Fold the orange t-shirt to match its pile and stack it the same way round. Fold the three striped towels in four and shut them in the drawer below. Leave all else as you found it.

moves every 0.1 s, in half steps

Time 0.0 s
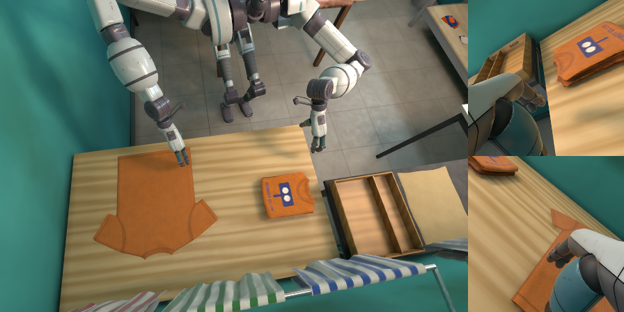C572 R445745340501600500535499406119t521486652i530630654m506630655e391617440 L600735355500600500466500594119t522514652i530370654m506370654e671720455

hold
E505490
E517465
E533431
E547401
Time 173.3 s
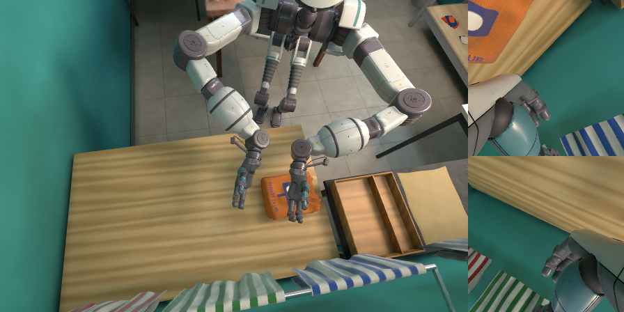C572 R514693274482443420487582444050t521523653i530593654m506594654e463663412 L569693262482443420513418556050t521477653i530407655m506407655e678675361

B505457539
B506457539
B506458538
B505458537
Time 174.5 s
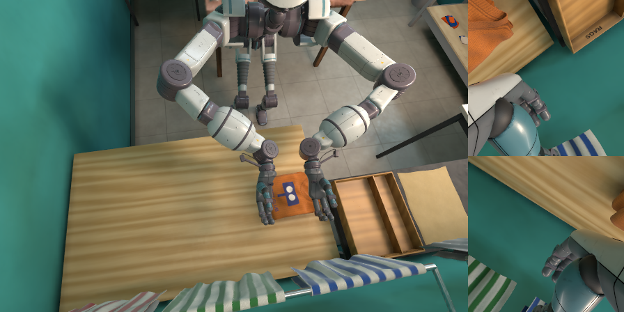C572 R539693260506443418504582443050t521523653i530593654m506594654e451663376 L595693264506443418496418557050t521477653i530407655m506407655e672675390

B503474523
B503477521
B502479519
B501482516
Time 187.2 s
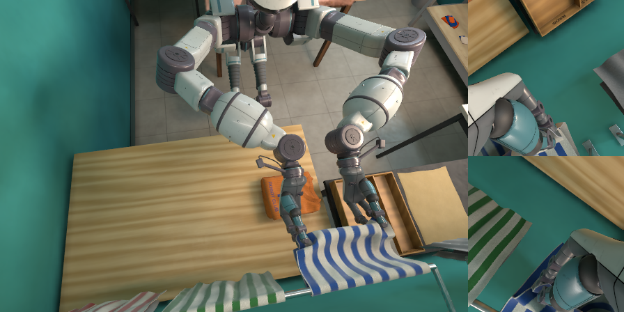C572 R552648243515458410506591459000t521549654i531565656m506563654e457639370 L605647252514459410493409541000t522453654i532436655m505441654e658642401

R493440545522500503500e476492511 L495442544522500503500e509468522
R491442543522502503500e481496507 L495442544522500503500e511484518
R491446543522502503500e487498506 L495448544524500504500e513498510
R493450543522500503500e491496505 L495450544522498503500e507496507
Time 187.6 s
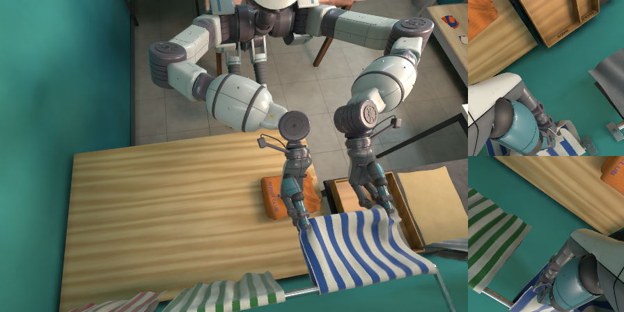C572 R550637252515472405504596472000t521549654i531565656m506563654e453638372 L603636262514473405496404526000t522453654i532436655m505441654e660638405

R493452547522500501500e493500503 L495454548522498503500e506502503
R490458551522502501500e496500501 L492460549522500503500e503496505
R490466553524502504500e497496504 L492466551522500503500e502498502
R492470555524500504500e500500500 L492472553522498503500e500498500
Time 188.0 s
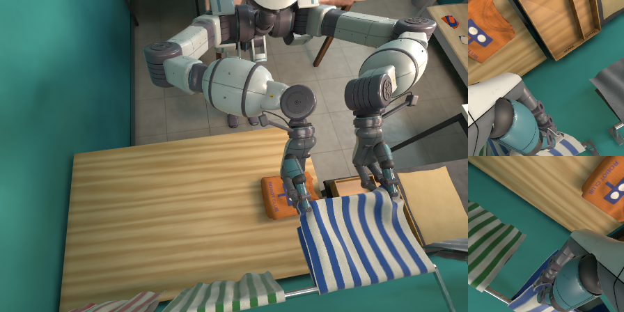C572 R549629263516488402502599488000t521549654i531565656m506563654e451637372 L602629272515489402498401511000t522453654i532436655m505441654e661637407

R491472557524500504500e502498500 L491476557522498503500
R489476559522502503500 L491476561521498505500e499488506
R491478561522502503500e504492503 L490476563524498504500e498498500
R490478565524502504500e506500499 L492478564524498504500e496498497
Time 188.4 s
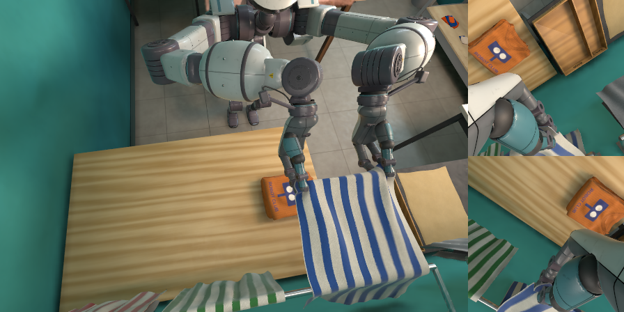C572 R547625275516503401499600503000t521549654i531565656m506563654e450636373 L600625284515504401501400496000t522452654i532436655m505441654e661636407

R490484563524502504500 L493486562524500504500e497490504
R491492561522502503500 L491492559522498503500e500486510
R491494561520502503500 L491492561520498503500e500480512
R488494563520502503500 L490496563518498503500
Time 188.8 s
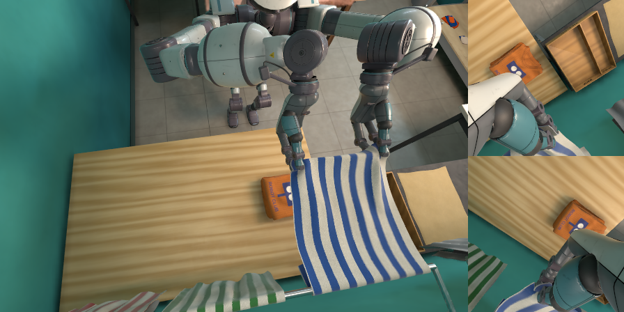C572 R545623288516518403497598518000t521549654i531565656m506563654e450634374 L598623297515519403503402481000t521452654i532436655m506441654e661633409

R488496563520502503500 L492498564518498503500
R491500561518502503500 L493500562518498503500
R491500561518502503500 L493500560518498503500
R491500561518502503500 L491502561518500503500e504486513
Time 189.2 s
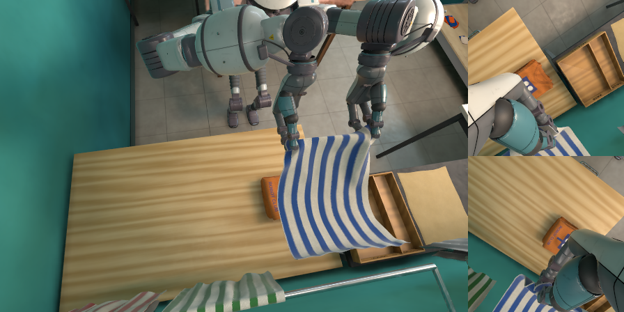C572 R543623301515530406495595530000t521549654i531565656m506563654e449632376 L596623310515530406504405470000t521452654i532436655m506441654e662631411

R489500561518502503500 L491502559518500503500
R490502551514502500500 L494502552514498502500
R492502537512502500500e495492507 L497502536512498502500
R496506516 L497502518
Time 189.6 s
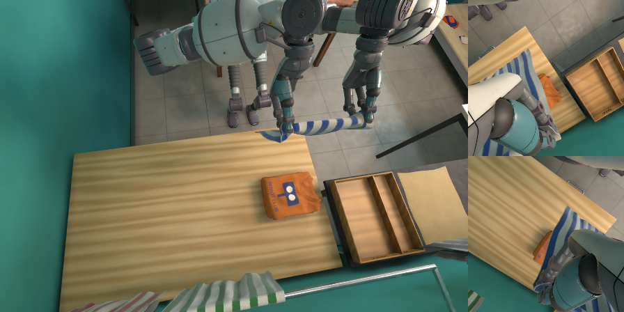C572 R541624312515539409494592539000t521549654i531565656m506563654e447630378 L594624321514539409506408461000t521453654i532436655m506441654e663630414

hold
hold
hold
hold
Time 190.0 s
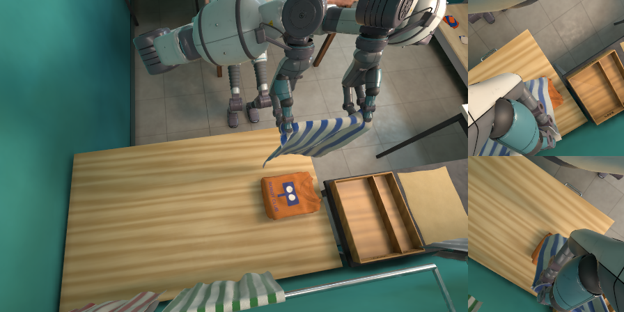C572 R541624312514541410494591540000t521549654i531565656m506563654e447630378 L594624321514541410506409460000t521452654i532436655m506441654e663629413

hold
hold
B497500500
B485503501
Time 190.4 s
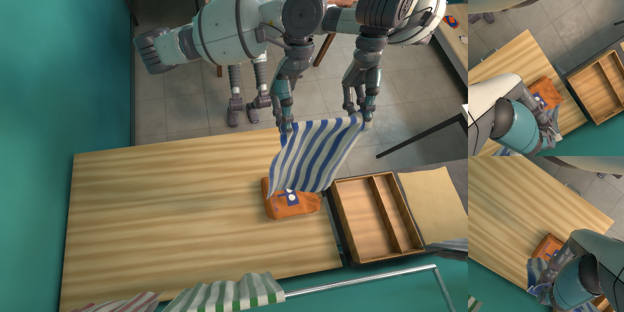C572 R541624313514541410494591540000t521549654i531565656m506563654e447630378 L594624321514541410506409460000t521452654i532436655m506441654e663629414

R500498502 B469507501
B456510501
B452510501
B458509501
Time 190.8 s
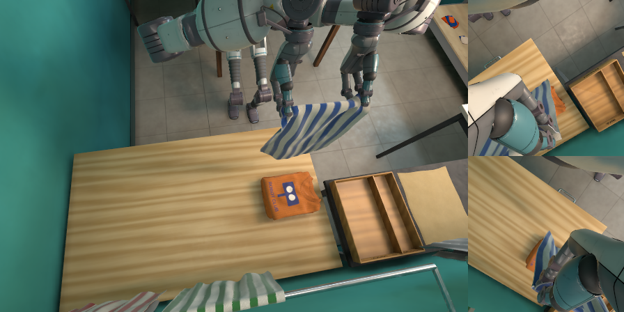C572 R542624328514541410494591540000t521549654i531565656m506563654e448630393 L596624337515541410506409460000t521452654i532436655m506441654e664629429

B472506501
hold
hold
hold
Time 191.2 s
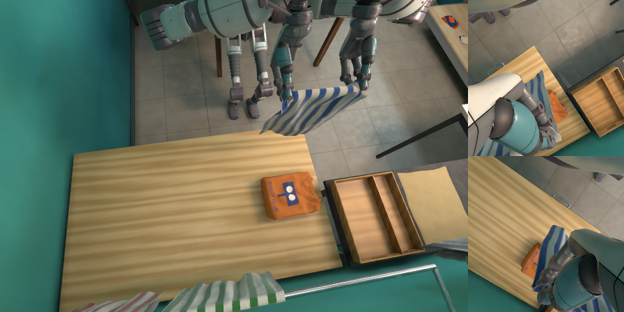C572 R543624336514540410494591540000t521549654i531565656m506563654e449630400 L596624345515540410506409460000t521452654i532436655m506441654e665630437

hold
hold
hold
hold
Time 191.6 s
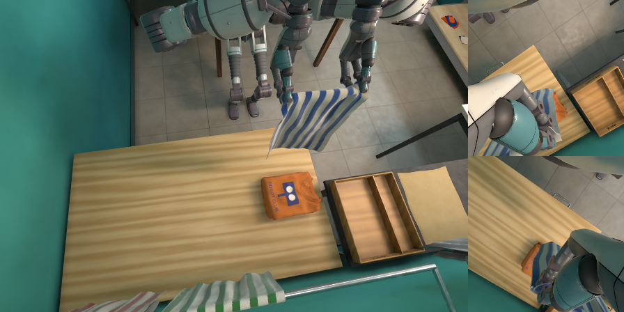C572 R543624336515540410494591540000t521549654i531565656m506563654e449630400 L596624345515540410506409460000t521452654i532436655m506441654e665629436

hold
hold
hold
hold
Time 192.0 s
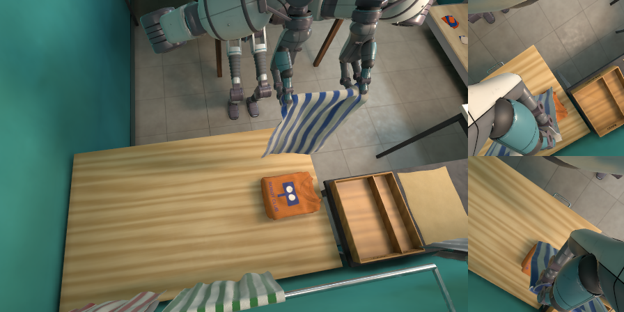C572 R543624335514541410494591540000t521549654i531565656m506563654e449630400 L596625344515541410506409460000t521452654i532436655m506441654e665629436

hold
hold
L500502498
hold
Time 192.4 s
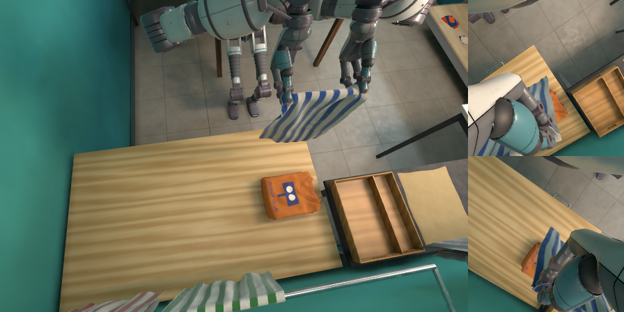C572 R543624335514541410494591540000t521549654i531565656m506563654e449630400 L596624344515541410506409460000t521452654i532436655m506441654e665629436

hold
hold
hold
hold
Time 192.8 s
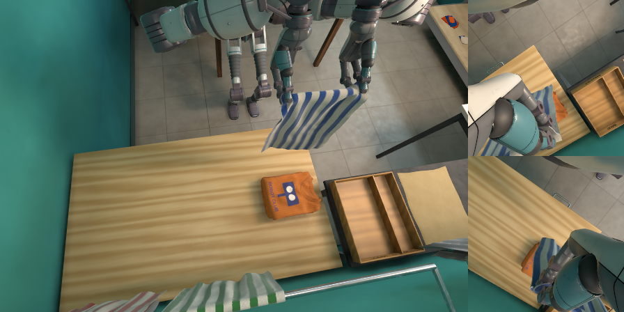C572 R543624335514541410494591540000t521549654i531565656m506563654e449630400 L596624344515541410506409460000t521452654i532436655m506441654e665629436

hold
hold
hold
hold
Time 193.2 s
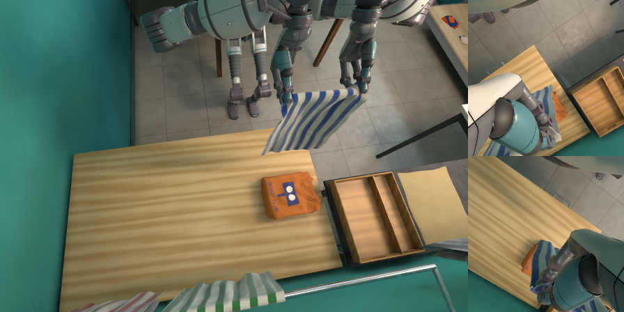C572 R543624335514541410494591540000t521549654i531565656m506563654e449630400 L596624344515541410506409460000t521452654i532436655m506441654e665629436

hold
hold
hold
hold
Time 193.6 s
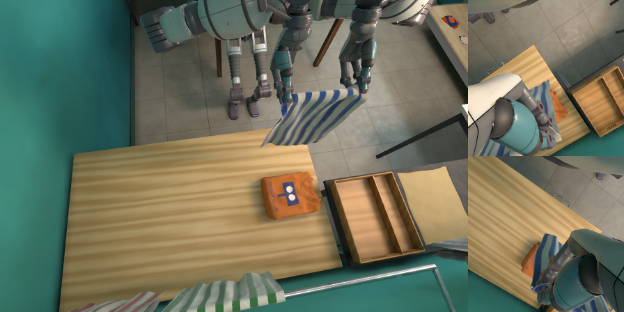C572 R543624335514541410494591540000t521549654i531565656m506563654e449630400 L596624344515541410506409460000t521452654i532436655m506441654e665629436

hold
hold
hold
hold
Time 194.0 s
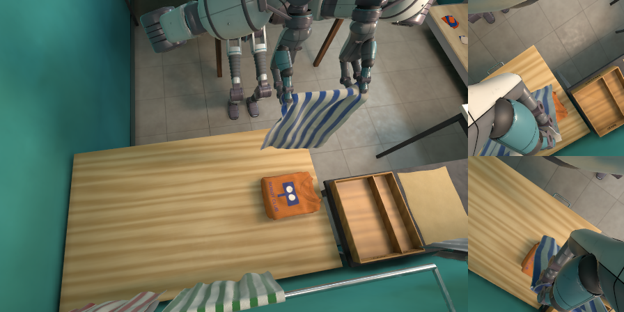C572 R543624335514541410494591540000t521549654i531565656m506563654e449630400 L596624344515541410506409460000t521452654i532436655m506441654e665629436

hold
hold
hold
hold
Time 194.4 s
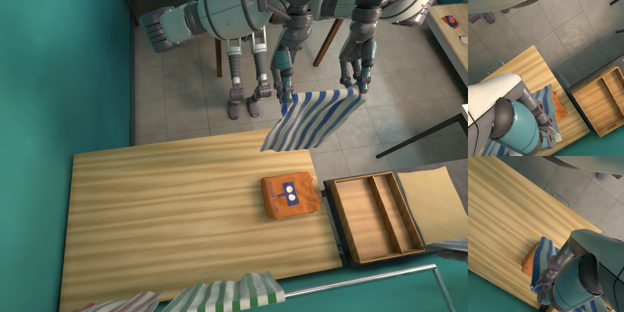C572 R543624335514541410494591540000t521549654i531565656m506563654e449630400 L596624344515541410506409460000t521452654i532436655m506441654e665629436

hold
hold
hold
hold
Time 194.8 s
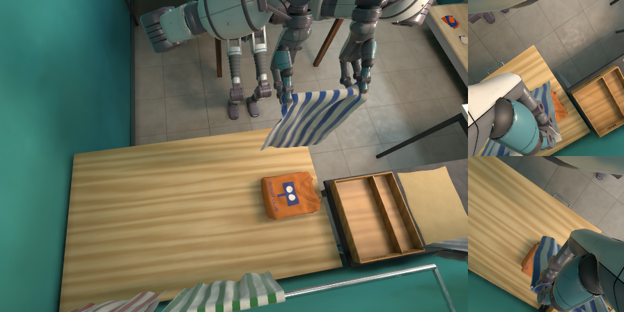C572 R543624335514541410494591540000t521549654i531565656m506563654e449630400 L596624344515541410506409460000t521452654i532436655m506441654e665629436

hold
hold
hold
hold
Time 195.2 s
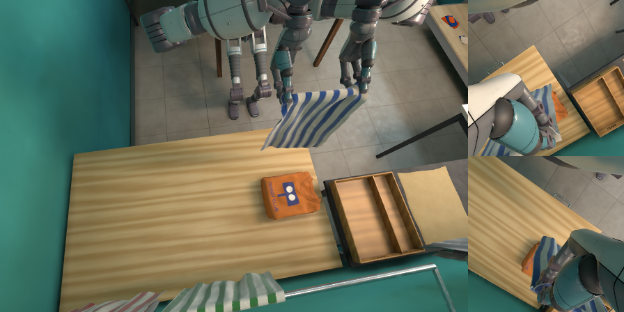C572 R543624335514541410494591540000t521549654i531565656m506563654e449630400 L596624344515541410506409460000t521452654i532436655m506441654e665629436

hold
hold
hold
hold
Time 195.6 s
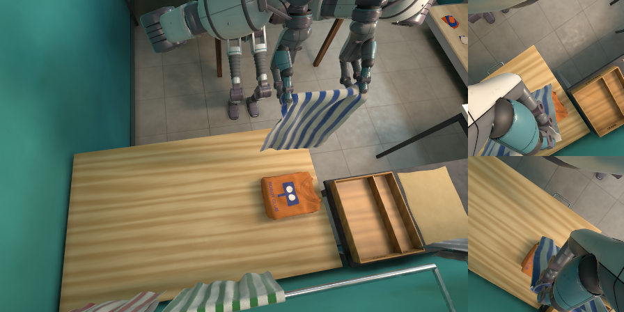C572 R543624335514541410494591540000t521549654i531565656m506563654e449630400 L596624344515541410506409460000t521452654i532436655m506441654e665629436

hold
hold
hold
hold
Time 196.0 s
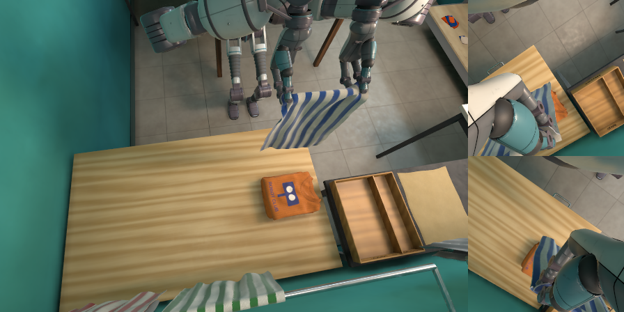C572 R543624335514541410494591540000t521549654i531565656m506563654e449630400 L596624344515541410506409460000t521452654i532436655m506441654e665629436

hold
hold
hold
hold
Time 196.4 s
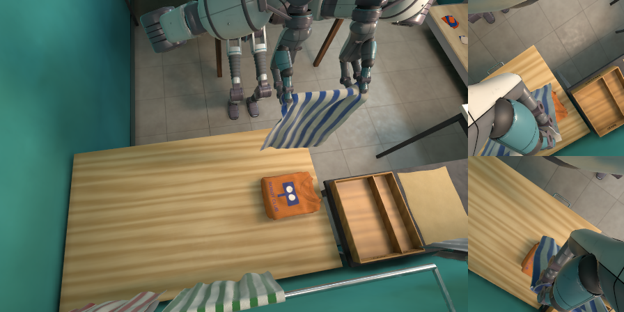C572 R543624335514541410494591540000t521549654i531565656m506563654e449630400 L596624344515541410506409460000t521452654i532436655m506441654e665629436

hold
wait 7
R498504512 L498504512
R496508524502500500500 L496508524502500500500
R492512537504500501500 L494512536504500501500
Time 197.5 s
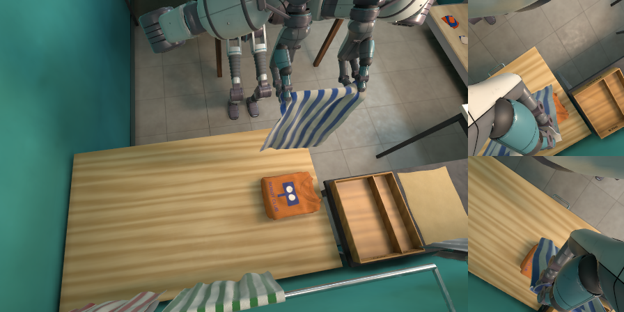C572 R542625338515541410494591541000t521549654i531565656m506563654e448630400 L596626347515541410506409459000t521452654i532436655m506441654e665630437

R491516543506500501500 L493514541504500501500
R491518545 L493518545506500501500
R493520543506500501500 L493520543506500501500
R493522541506500501500e483502507 L493522541506500501500e514502512
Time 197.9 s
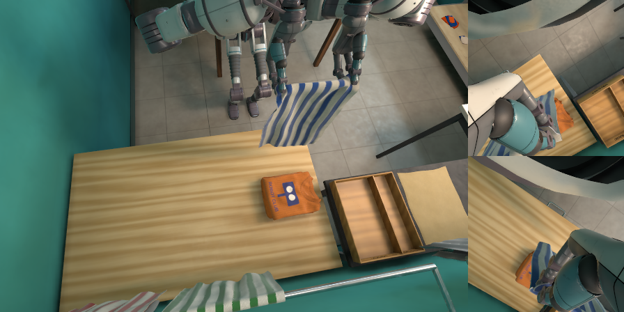C572 R540629347514544411493590543000t521549654i531565656m506563654e444632401 L594629356514544411507410457000t521452654i532436655m506441654e668631439

R492524539506500501500 L494524540506500501500e514502512
R492524539506500501500 L494524540506500501500e515506510
R492524539506500501500 L492526537506500501500e513510506
R494526538506500501500 L492528535506500501500e513508508
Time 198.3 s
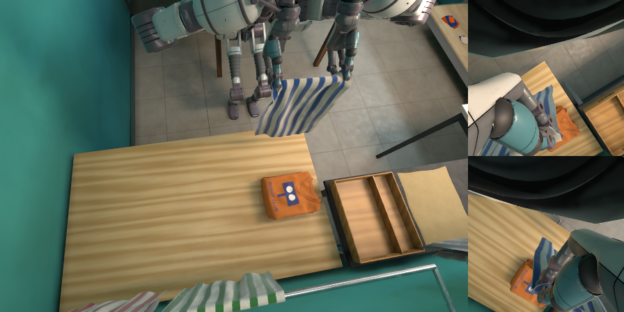C572 R539634355514547413493588546000t521549654i531565656m506563654e441632402 L593634364514547413507412454000t521452654i532436655m506441654e671632441

R494528536506500501500 L495528534506500501500
R495528534506500501500 L494528536506500501500
R495528532506500501500 L495528534506500503500
R493530531506500501500 L495528532506500503500
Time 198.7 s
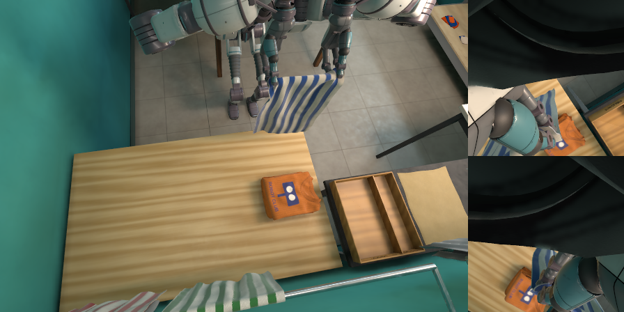C572 R538640362514550414492587549000t521549654i531565656m506563654e438634402 L591640371514550414508413451000t521452654i532436655m506441654e674634442

R495530530506500501500 L495530530506500501500
R495532530506500501500 L496532528506500501500
R496532528506500501500e488508502 L496534528506500501500
R496536528e485508504 L498534526506500501500
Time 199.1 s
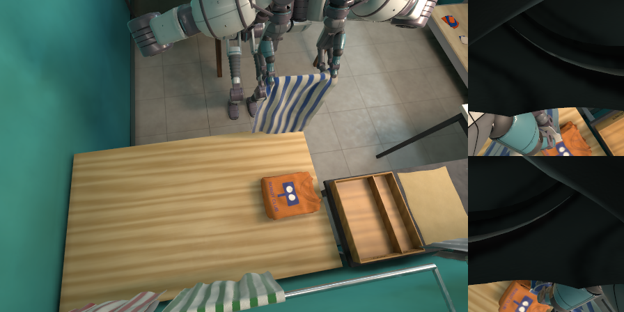C572 R537647368513553416492585552000t521549654i531565656m506563654e436637402 L590647377513552416508415448000t521452654i532436655m506441654e676637443

R496536526504500501500e488510502 L496536526506500501500
R496540526506500501500e488516498 L496540524
R497542522506500501500e490518496 L496542524506500501500
R497542522506500501500e490516498 L499542522
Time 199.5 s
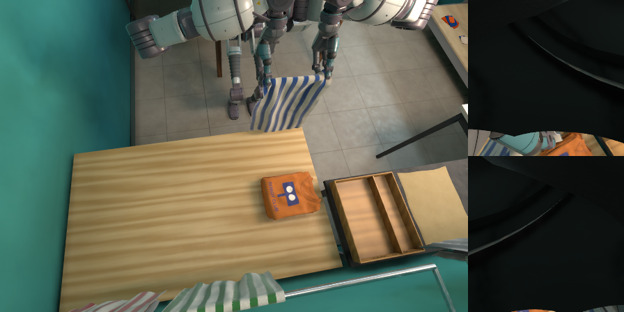C572 R536655373513555417491584554000t521549654i531565656m506563654e434639403 L590655382513555418509417446000t521452654i532436655m506441654e678639444

R497542520506500501500e490516498 L499540520506500501500e511512506
R497534518e490514498 L498534516
R498526512504500501500e492510499 L498524512504500501500
R497514506 L497516506
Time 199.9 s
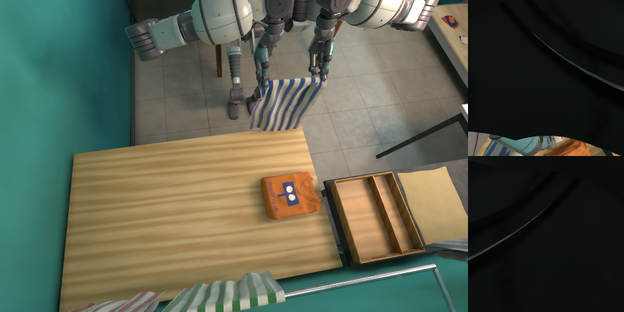C572 R535661376513557419491582556000t521549654i531565656m506563654e432642402 L589661385513557419509418444000t521452654i532436655m506441654e680641444

L500506502
hold
hold
hold
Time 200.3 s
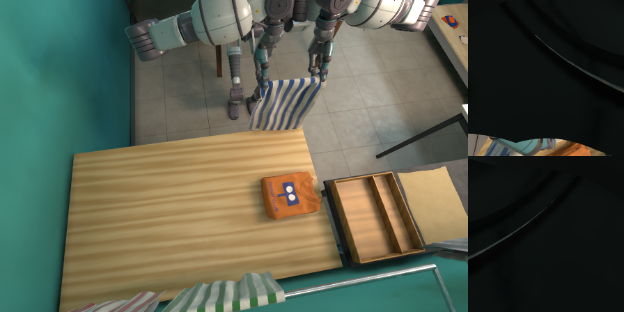C572 R535662376513557419491582557000t521549654i531565656m506563654e432642402 L589662385513557419509418443000t521452654i532436655m506441654e680642444

R501506494 L501508492
R502516484 L502516484
R504524474 L504524476
R505528470 L504528472
